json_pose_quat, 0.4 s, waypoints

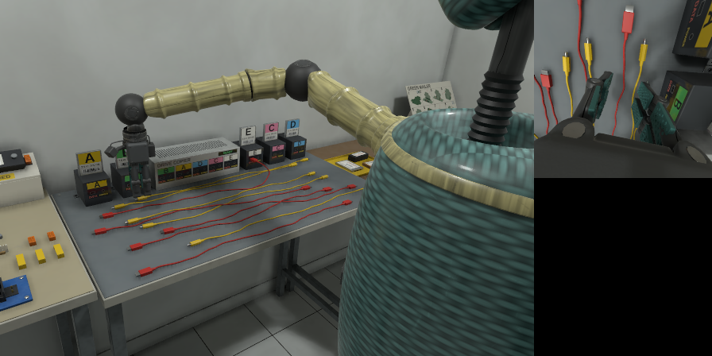R 861 -236 72, -2 -1 -100, 75 -66 0, 44. Base. Camera 113 577 598, 36 -84 -41, -91 -42 6
{"arm": {"position": [0.861, -0.236, 0.072], "rotation": [0.003, 0.912, 0.411, -0.011], "gripper": 0.044}, "base": [0.000, 0.000, 0.000]}

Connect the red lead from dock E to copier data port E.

{"arm": {"position": [0.896, -0.161, 0.061], "rotation": [0.002, 0.864, 0.504, -0.004]}}
